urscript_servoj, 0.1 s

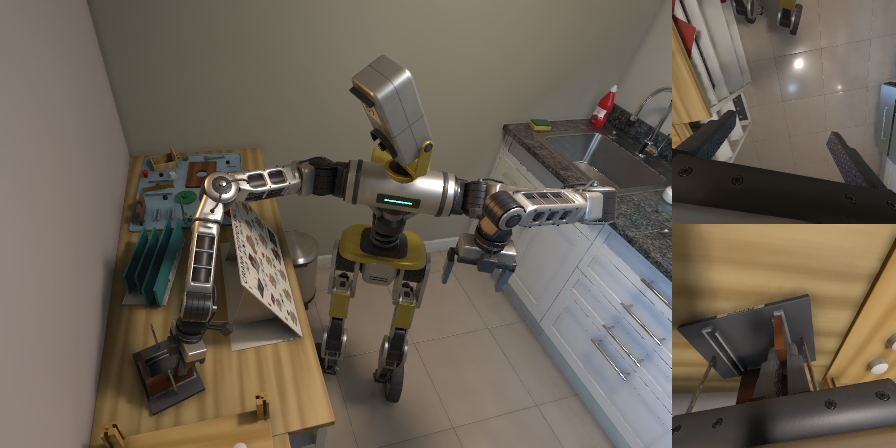R joints 105 54 -133 72 -89 57 -111, 539 -472 71, 20 -23 -95, 75 66 0, 8. L joints 133 45 -102 108 -56 98 -117, 363 174 344, 0 0 -100, 0 100 0, 110. Torso joints 476. Base. Camera 1045 -104 1047, -75 -5 -66, -13 99 8
servoj([1.8409, 0.9388, -2.3196, 1.2608, -1.5507, 0.9929, -1.9447]) # right
rq_move(236) # right
servoj([2.3182, 0.7806, -1.7843, 1.8868, -0.9751, 1.7171, -2.0475]) # left
rq_move(0) # left
set_torso([0.476])
set_base([0.000, 0.000, 0.0000])

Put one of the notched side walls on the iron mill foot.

servoj([1.8570, 0.9285, -2.3556, 1.2614, -1.5321, 0.9735, -1.9435]) # right
rq_move(254) # right
servoj([2.3173, 0.7805, -1.7847, 1.8870, -0.9759, 1.7161, -2.0475]) # left
